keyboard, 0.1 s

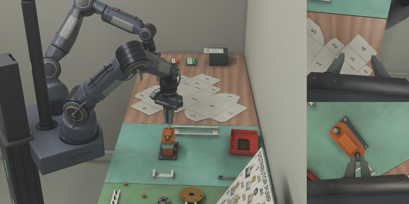R 37 929 1676, 0 100 0, -79 0 62, 11. L -44 868 1982, 0 100 0, -100 0 10, 65. Base. Camera 1911, -1 45 89, 100 3 0

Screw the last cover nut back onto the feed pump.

R> f4 x11
